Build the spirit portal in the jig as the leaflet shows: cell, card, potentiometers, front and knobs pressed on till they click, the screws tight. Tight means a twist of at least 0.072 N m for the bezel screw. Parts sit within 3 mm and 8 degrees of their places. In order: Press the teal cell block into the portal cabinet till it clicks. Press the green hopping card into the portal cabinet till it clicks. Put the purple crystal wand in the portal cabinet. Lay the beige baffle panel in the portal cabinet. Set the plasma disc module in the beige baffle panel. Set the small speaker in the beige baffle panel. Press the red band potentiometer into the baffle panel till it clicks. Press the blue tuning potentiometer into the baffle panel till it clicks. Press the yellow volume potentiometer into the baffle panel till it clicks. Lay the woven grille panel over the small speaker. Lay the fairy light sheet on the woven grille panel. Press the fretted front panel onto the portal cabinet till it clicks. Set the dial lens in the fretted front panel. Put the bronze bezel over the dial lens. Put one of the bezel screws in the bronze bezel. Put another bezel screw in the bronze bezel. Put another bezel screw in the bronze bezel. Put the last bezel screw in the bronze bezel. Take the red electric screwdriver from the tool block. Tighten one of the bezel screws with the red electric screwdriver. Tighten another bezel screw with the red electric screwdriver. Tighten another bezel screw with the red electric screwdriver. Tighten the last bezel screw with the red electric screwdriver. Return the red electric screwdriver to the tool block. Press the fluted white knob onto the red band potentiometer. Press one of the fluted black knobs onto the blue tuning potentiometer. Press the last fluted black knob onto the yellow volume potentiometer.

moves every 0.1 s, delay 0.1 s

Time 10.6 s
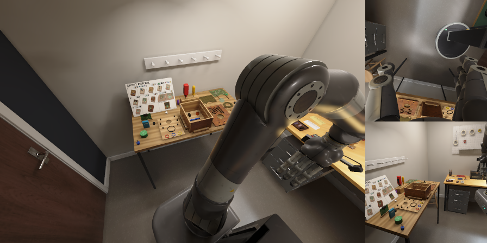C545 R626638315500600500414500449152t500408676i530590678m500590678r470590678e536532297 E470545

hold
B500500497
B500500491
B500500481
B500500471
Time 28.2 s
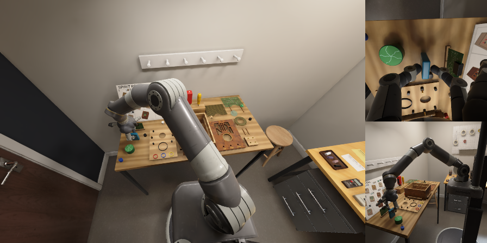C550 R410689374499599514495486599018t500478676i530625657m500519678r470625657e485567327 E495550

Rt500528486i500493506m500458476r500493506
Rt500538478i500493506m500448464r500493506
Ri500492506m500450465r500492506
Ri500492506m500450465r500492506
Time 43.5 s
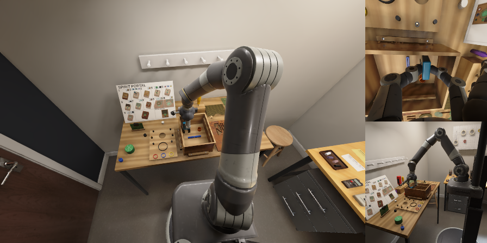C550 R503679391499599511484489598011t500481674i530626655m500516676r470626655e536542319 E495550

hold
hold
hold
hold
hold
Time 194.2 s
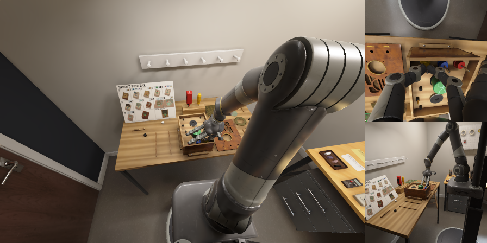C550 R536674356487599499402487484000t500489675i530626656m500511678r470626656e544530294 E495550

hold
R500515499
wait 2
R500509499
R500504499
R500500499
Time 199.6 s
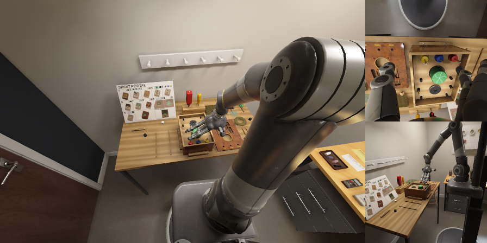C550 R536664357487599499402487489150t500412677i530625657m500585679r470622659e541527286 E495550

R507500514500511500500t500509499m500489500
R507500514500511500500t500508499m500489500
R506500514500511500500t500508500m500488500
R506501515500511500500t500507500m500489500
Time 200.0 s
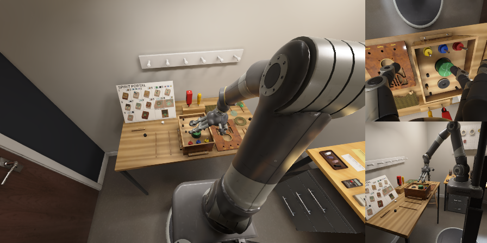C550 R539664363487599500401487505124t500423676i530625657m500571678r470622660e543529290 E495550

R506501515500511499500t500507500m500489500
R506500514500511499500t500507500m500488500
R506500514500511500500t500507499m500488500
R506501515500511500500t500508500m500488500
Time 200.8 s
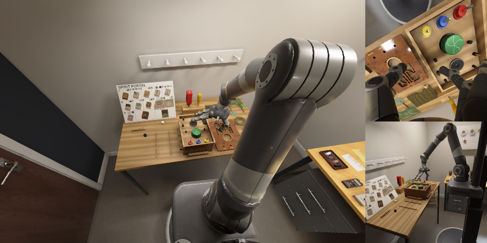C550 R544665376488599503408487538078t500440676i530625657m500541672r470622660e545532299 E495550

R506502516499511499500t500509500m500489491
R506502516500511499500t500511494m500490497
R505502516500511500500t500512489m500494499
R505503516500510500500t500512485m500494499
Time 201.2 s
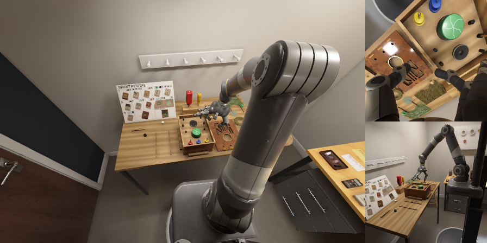C550 R547666383489599504416489554052t500452674i530625657m500528660r470622660e546534304 E495550

R506504517500510500500t500513486
R506505517500511500500t500510491m500497500
R505505517500511500500t500508496
R505506518500511499500t500505499
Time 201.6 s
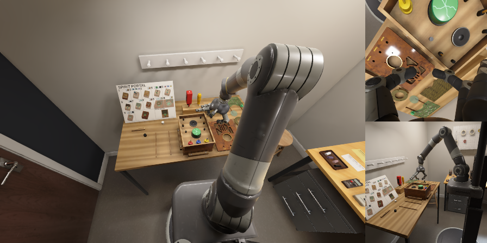C550 R549668391489599505427489567033t500467658i530625657m500524660r470622660e547538310 E495550

R505506519500511499500t500505500
R505507518499511500500
R505508518499511500500t500505499i500499501m500496498r500502498
R505510519500511499500t500502501i500499500m500500499r500503497
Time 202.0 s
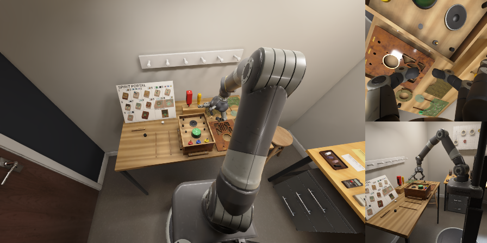C550 R552671399491599505439491579028t500472657i530625657m500523660r470622660e547542317 E495550

R505510519500511499500t500502499i500499501m500496498r500502498
R504511520500510500500t500500501i500500499m500502501r500505496
R504512520499510500500i500504497
R504513519499510500500i500503497r500504497
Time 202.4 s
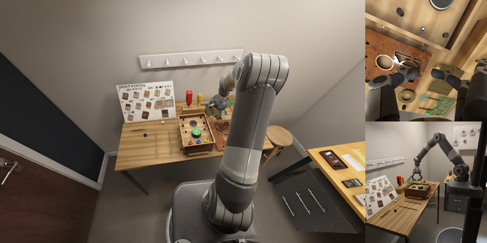C550 R554676408492600505453492588024t500474658i530622659m500522659r470623659e546548325 E495550

R503513520500510499500r500501499
R503513519500510499500i500501499
R502514519499509500500
R503515518499509500500
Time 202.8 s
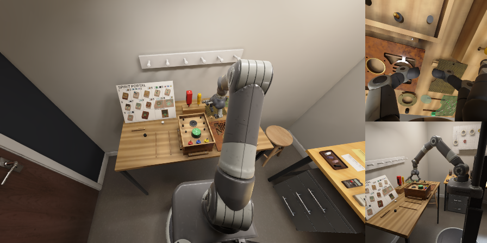C550 R555682417494600504467494594026t500474658i530625657m500523660r470623658e545555333 E495550

R503515518499509499500r500502498
R501515517499508499500
R501516515500507500500
R502516512500505500500r500503497
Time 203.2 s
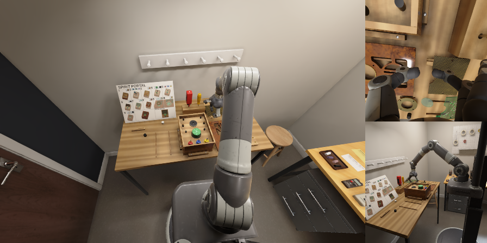C550 R556689424495600503479496598026t500474658i530625657m500523660r470623659e544564340 E495550

R502514508500503500500
R500512504500502500500
R500510502
R500505501
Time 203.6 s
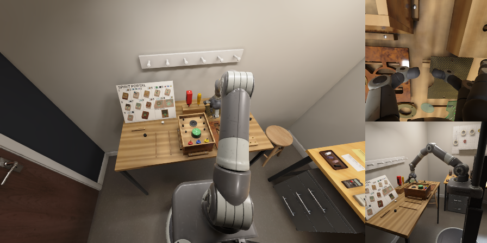C550 R556695427495600502484497599026t500474658i530625657m500523660r470622659e544571345 E495550

R500502500
hold
hold
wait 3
R500505500
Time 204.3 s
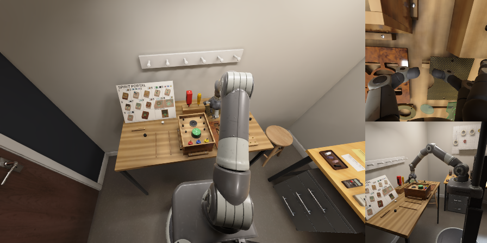C550 R556696428495600502484497599026t500474658i530625657m500523660r470622659e544571345 E495550

R500509500
R500512500500501500500
R500511500
R500510500
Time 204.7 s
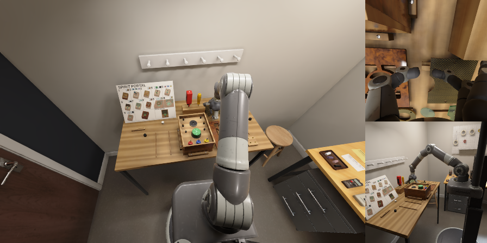C550 R556700428495600502485497599026t500474658i530625657m500523660r470622659e544573346 E495550

R500508500
R500505500
hold
hold
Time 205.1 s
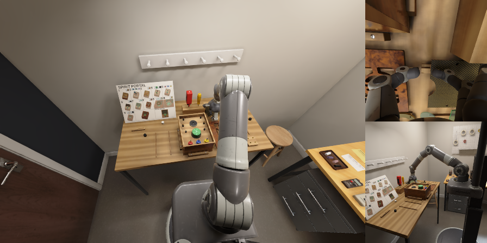C550 R556703428495600503485497599026t500474658i530625657m500523660r470622659e545575348 E495550

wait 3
Rt500505500m500495500r500502498
hold
Rt500505500m500495500
Rt500504500m500495500
Rt500503500m500495500
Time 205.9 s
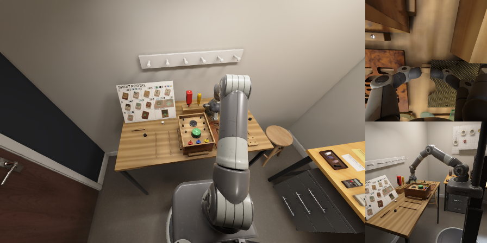C550 R556703428495600503485497599018t500478658i530625657m500519660r470621660e545575347 E495550

Rt500503500m500495500
Rt500503498i500499501m500493497
Rt500512492i500494505m500479487r500499500
Rt500521485i500493506m500468475r500496503
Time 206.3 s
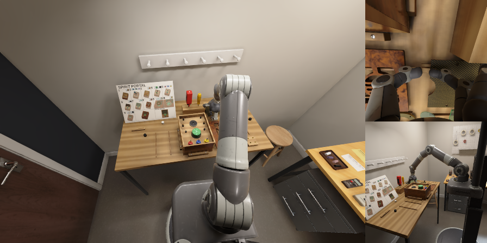C550 R556702428495600503485497599014t500479659i530625657m500517661r470621660e545575347 E495550

Rt500524483i500493506m500464471r500493505
Rt500525482i500492506m500462470r500494504
Rt500526482i500492506r500496503
Ri500492506
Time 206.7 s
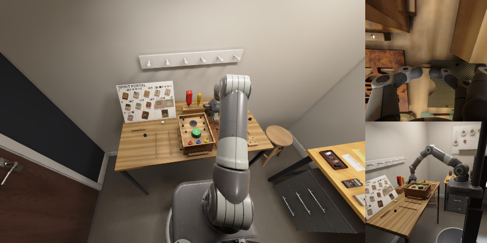C550 R556702428495600503485497599014t500480659i530617663m500517661r470611668e545575347 E495550

Ri500492505r500500499
Ri500492505m500461469r500499500
Ri500517487r500511491
Rr500516488
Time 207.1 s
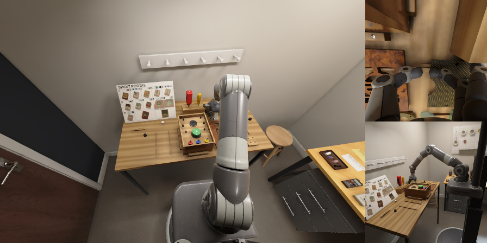C550 R556702428495600503485497599013t500480659i530607670m500517661r470607671e545575347 E495550

hold
R500501500r500516487
Rm500462469r500506495
Rr500501499
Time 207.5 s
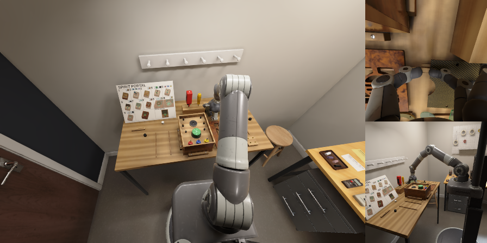C550 R556703428495600503485497599013t500479660i530625656m500516661r470622660e545575347 E495550

Rr500498502
hold
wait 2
R500494500
R500486500
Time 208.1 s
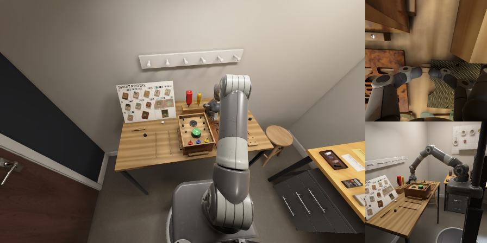C550 R556702428495600502485497599013t500479660i530626656m500516661r470621660e545575347 E495550

R500479500
R500476500
R500478500
R500484500
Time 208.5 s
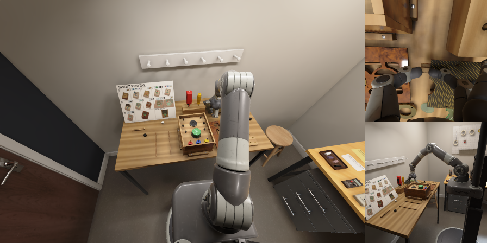C550 R556693428495600503485496599013t500479660i530626656m500516661r470621660e544571345 E495550

R500491500
hold
hold
hold
hold
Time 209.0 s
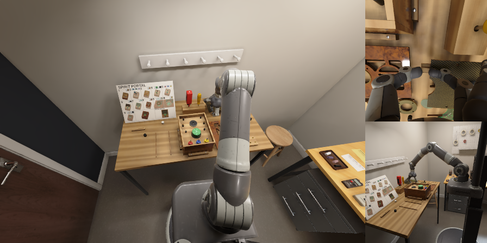C550 R556690428495600502485497599013t500479660i530626655m500516661r470621660e544569344 E495550

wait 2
R499491498
R498481496
R496474488501500500500
R493472479
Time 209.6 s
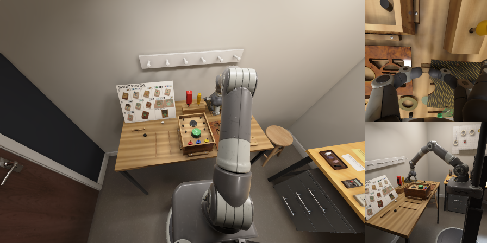C550 R556685426495600503485496599013t500479660i530626655m500516661r470622660e543566342 E495550

R488471469501500501500
R484472461
R481475457500500501500
R477478456
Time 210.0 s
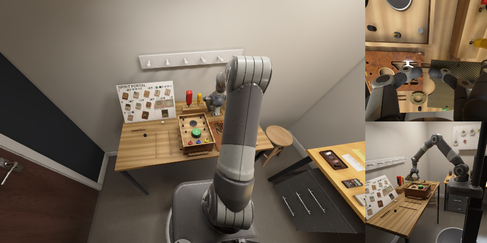C550 R550673412494600505485494599013t500479660i530626655m500516661r470622660e541551329 E495550

R472481456
R466483455499499500500
R461487456
R457492459498500499500
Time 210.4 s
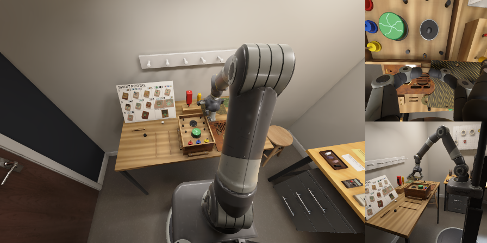C550 R537665392493600505484494599013t500479660i530626655m500516661r470622660e536538312 E495550

R455497464497500499500
R455500469497499499500
R459503475497499499500
R464506480497500499500
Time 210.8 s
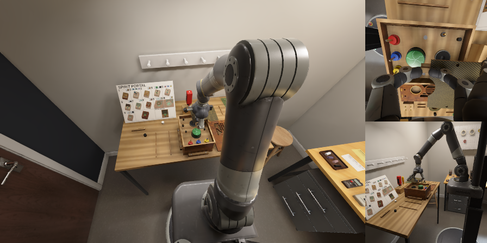C550 R518663377495600503484497599013t500479660i530626655m500516661r470622660e530532300 E495550

R470509485
R476510488498500500500
R484511492
R490512495499500500500
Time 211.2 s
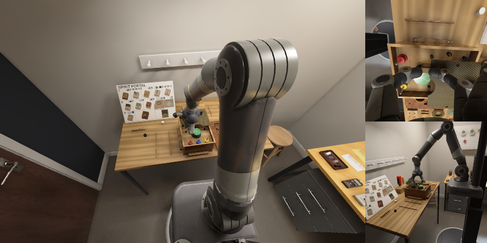C550 R506667370496600499484500599013t500479660i530626655m500516661r470622660e525532299 E495550

R494512497
R497511499
hold
hold
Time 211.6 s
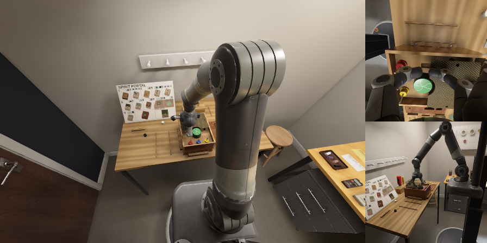C550 R504672369496600499484501599013t500479660i530626655m500516661r470622660e524533302 E495550

R500500500
hold
hold
hold
hold
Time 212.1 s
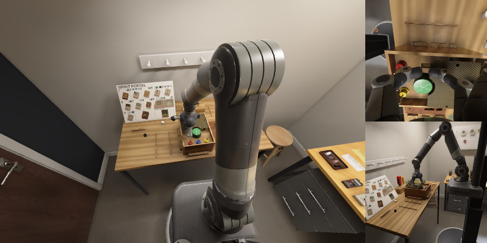C550 R504673369496600499484501599013t500479660i530626655m500516661r470622660e524533303 E495550

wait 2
R501499500501499500500
R501500500501499501500
R501503500
R501506500
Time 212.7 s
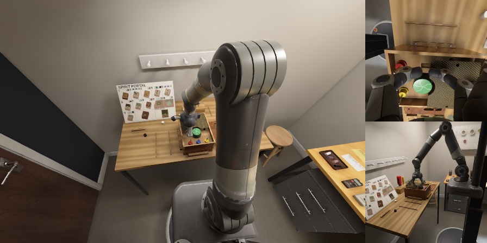C550 R504673369495600500483500599013t500479660i530626655m500516661r470622660e524533302 E495550

R500506500
R500505499
R500505499
R500506500
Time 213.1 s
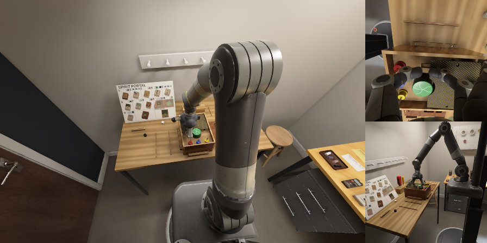C550 R504675369495600499483500599013t500479660i530626655m500516661r470622660e524534304 E495550

R500506500
R500505500
R500503500
hold
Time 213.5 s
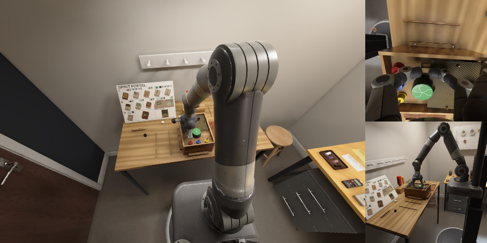C550 R504678369495600499483500599013t500479660i530626655m500516661r470622660e523535306 E495550

hold
Rt500514492m500478487
Rt500500499m500499500
Rt500498500m500501500
Rt500497500m500503500
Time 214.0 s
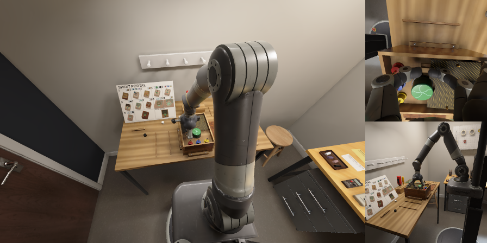C550 R504678369495600500483500599013t500479660i530626655m500515661r470622660e523535306 E495550

Rt500496500m500505500
Rm500506500r500501499
Rt500499498i500499501m500504499r500502498
Rt500501498m500501499
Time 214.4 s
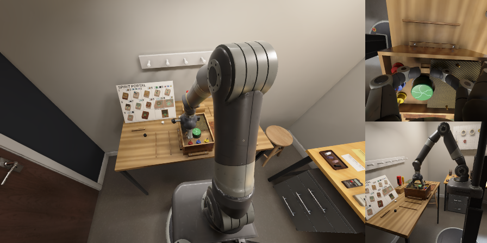C550 R504678369495600500483500599021t500475660i530626655m500520661r470621660e523535306 E495550

Rr500503497
Rt500502499r500504496
R500497500r500505496
R500491500
R500486500
R500484499r500501499
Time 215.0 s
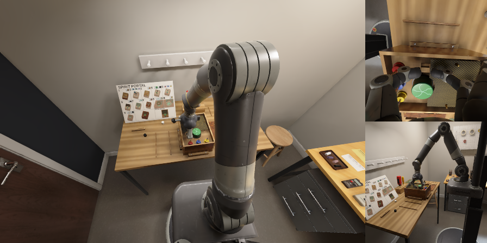C550 R504676369495600500483500599020t500477658i530625656m500521660r470623658e524534304 E495550

R500487500
R501494500
hold
R500500500
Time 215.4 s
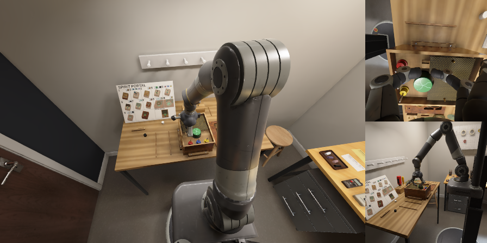C550 R504671369495600500483500599020t500477658i530625656m500521660r470625657e524533301 E495550

hold
hold
hold
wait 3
R508494506t500497500m500503500
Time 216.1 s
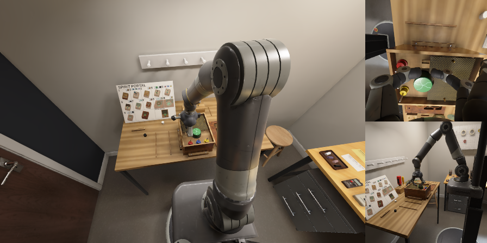C550 R504671369495600500483500599020t500477658i530625656m500521660r470625657e524533301 E495550

R516487512
R524480517
R529477520
R532474524
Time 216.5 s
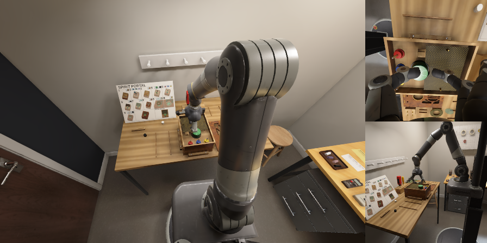C550 R512664375495600500483499599025t500475658i530625656m500523660r470625657e527532300 E495550

R534473525499499500500
R531476523
R527479519
R521483515
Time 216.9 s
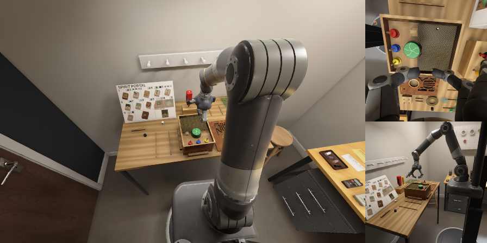C550 R525653385495600499482500598026t500474658i530625656m500523661r470625657e531532301 E495550

R515488511500500500500
R508494506
R502498502
hold
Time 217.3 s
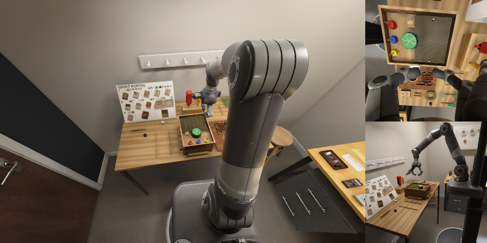C550 R531649389495600498482501598026t500474658i530625656m500523661r470625657e532533303 E495550

hold
R501500500 B501500501
B507500501
B519500500
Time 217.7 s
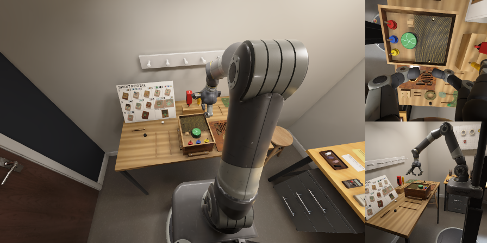C550 R531649389495600499482500598026t500474658i530625656m500523661r470625657e533533303 E495550

B534500500
B545500500
B553500500
B558500500
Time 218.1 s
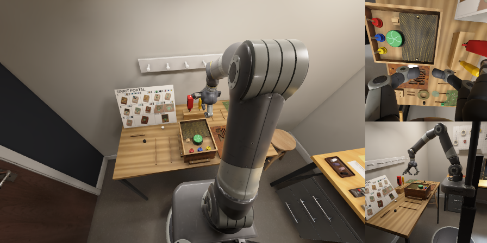C550 R531649389495600499482500598026t500474658i530625656m500523661r470625657e533533300 E495550

B560500500
B557500500
B552500500
B542500500
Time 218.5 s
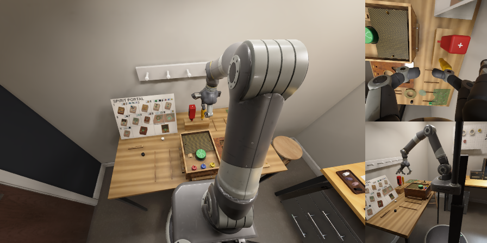C550 R531649389495600498482501598026t500474658i530625656m500523661r470625657e533533300 E495550

B531500500
B517500500
hold
hold
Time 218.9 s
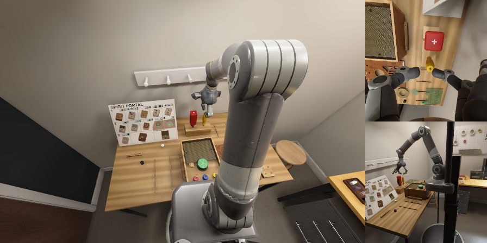C550 R531649389495600498482501598026t500474658i530625656m500524661r470625657e533533302 E495550

hold
hold
R500501501
hold
